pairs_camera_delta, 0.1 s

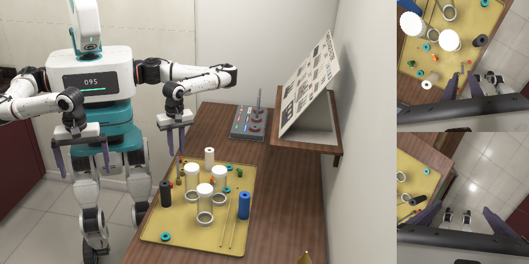R -365 126 1194, 1 85 53, -99 10 -14, 128. L -84 75 1429, 1 85 53, -93 20 -30, 30. Base. Camera 985, -1 -85 -53

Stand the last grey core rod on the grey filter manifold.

R: position x=+0 y=+0 z=+0 | L: position x=+1 y=+11 z=+6 rotation rx=-0.3 ry=-0.2 rz=-0.2 | base forward=+0 left=+0 turn_left=+0.0
